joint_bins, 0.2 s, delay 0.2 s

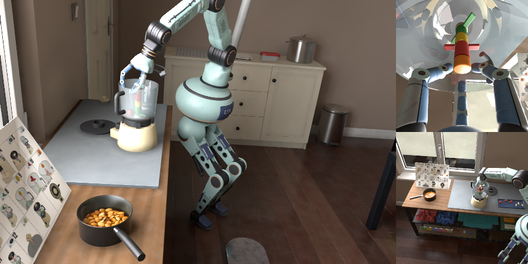R joints 89 35 84 -12 44 -3, -77 -641 264, -30 -29 -91, 25 -94 22, 39, tips 0 -28 147, 24 14 147, -24 14 147. Torso joints 206. Base. Camera 931 -1665 694, -50 77 -39, 82 57 9

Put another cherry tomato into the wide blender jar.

138 117 136 143 133 99 73 128 128 128 128 128 128 128 128 128 128 128 128 128
